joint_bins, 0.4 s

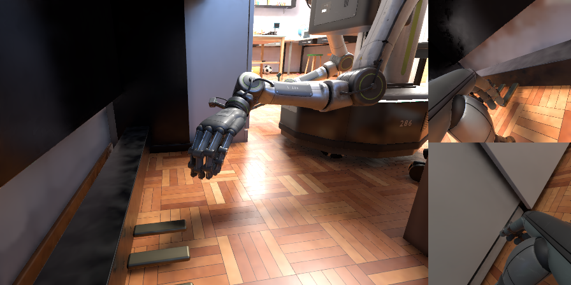R joints -42 17 110 57 -5 48, 313 -384 131, 75 56 -35, 51 -83 -21, 114, tips 18 -13 147, 25 124 148, 5 125 149, -15 125 145, -33 123 122. L joints 20 10 77 -37 -62 62, 713 442 127, 23 25 -94, -63 -70 -34, 60, tips 18 -17 148, 25 -94 149, 5 -94 149, -15 -96 145, -33 -98 130. Torso joints 160. Camera 787 958 376, -17 -93 -33, -98 18 -1

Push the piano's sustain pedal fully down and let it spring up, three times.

128 128 128 125 128 131 255 128 128 128 128 128 128 128 128 128 128 128 128 128 128 128 128 128 128 128 128 128 134 128 128 128 128 128 128 128 128 128 128 128 128 128 128 128 127
